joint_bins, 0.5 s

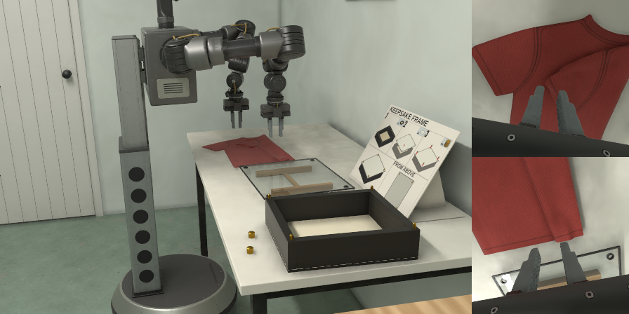R joints 97 18 -114 114 -68 -2 -84, 446 -135 120, 0 0 -100, 100 -3 0, 30. L joints 97 17 -122 134 -63 -15 109, 348 161 96, 0 0 -100, 100 -4 0, 20. Torso joints 775. Base. Camera -115 -2042 639, 19 94 -29, 98 -21 -4

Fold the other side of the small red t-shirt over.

130 128 127 129 129 129 129 69 114 127 124 64 140 144 71 18 127 128 128 128
